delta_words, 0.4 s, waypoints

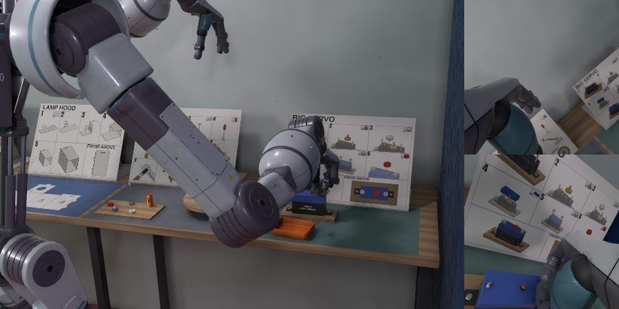R 253 623 1507, 0 100 -2, 70 2 71, 3, tips 24 41 133, 27 72 135, 9 55 84. L -74 191 1643, 0 100 0, -52 0 -85, 119, tips 21 14 152, 30 -130 154, 6 -130 154. Base. Camera 704, -1 31 95, 100 5 0

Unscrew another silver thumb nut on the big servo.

R right 1 down 3 away 3 tipaway 1 ccw 41 tipleft 1 close 2t501510496i501493497m500500497 L right 1 away 1 tipaway 0 B500500500
